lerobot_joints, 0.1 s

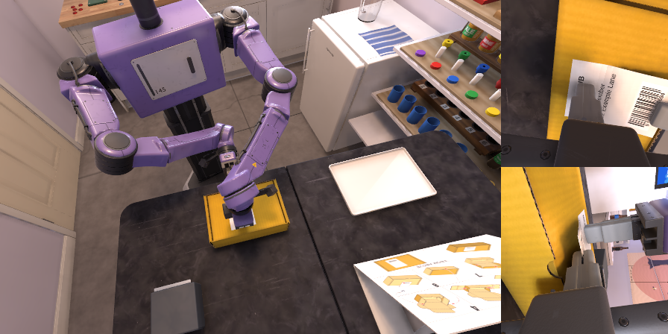R joints 85 0 59 101 -113 -139 90, 501 21 93, 95 -22 -21, 21 -5 98, 0. L joints 81 7 97 58 -64 -107 -19, 590 1 88, -1 -6 -100, -97 23 0, 0. Torso joints 839. Base. Camera 819 -32 760, -49 17 -85, 44 89 -7
{"right_j1.pos": 84.8, "right_j2.pos": -0.3, "right_j3.pos": 59.3, "right_j4.pos": 101.3, "right_j5.pos": -112.8, "right_j6.pos": -139.4, "right_j7.pos": 89.8, "right_grip.pos": 0, "left_j1.pos": 80.6, "left_j2.pos": 6.9, "left_j3.pos": 97.2, "left_j4.pos": 58.0, "left_j5.pos": -64.4, "left_j6.pos": -106.9, "left_j7.pos": -19.1, "left_grip.pos": 0, "t1.pos": 839.0, "forward.pos": 0.0, "left.pos": 0.0, "turn_left.pos": 0.0}

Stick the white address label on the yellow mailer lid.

{"right_j1.pos": 84.8, "right_j2.pos": -0.3, "right_j3.pos": 59.3, "right_j4.pos": 101.3, "right_j5.pos": -112.7, "right_j6.pos": -139.5, "right_j7.pos": 89.8, "right_grip.pos": 0, "left_j1.pos": 80.3, "left_j2.pos": 6.8, "left_j3.pos": 97.1, "left_j4.pos": 57.6, "left_j5.pos": -64.7, "left_j6.pos": -106.6, "left_j7.pos": -19.5, "left_grip.pos": 0, "t1.pos": 838.7, "forward.pos": 0.1, "left.pos": 0.0, "turn_left.pos": 0.0}
